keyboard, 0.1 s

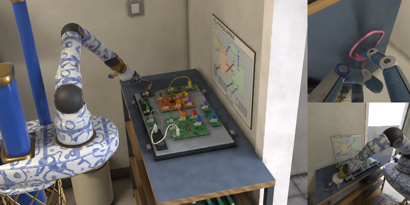R -161 1014 2056, 40 76 51, 44 -65 62, 19, tips 0 28 102, 13 4 150, -10 2 148. Base. Camera 1053, -3 49 87, 100 6 0

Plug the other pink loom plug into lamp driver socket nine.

> x15
